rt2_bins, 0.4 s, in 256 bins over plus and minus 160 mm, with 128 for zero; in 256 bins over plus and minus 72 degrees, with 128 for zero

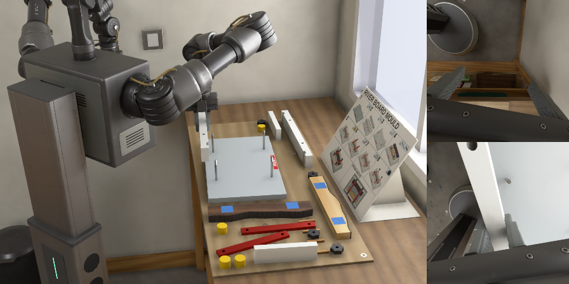R 420 -117 1038, 0 0 -100, 65 -76 0, 25. L 400 291 1134, 0 0 -100, 85 53 0, 110. Base. Camera -973 -1284 1904, 69 56 -45, 61 -79 -4

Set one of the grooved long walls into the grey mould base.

0 119 88 117 127 128 128 255 128 128 128 128 128 128 0 128 128 128
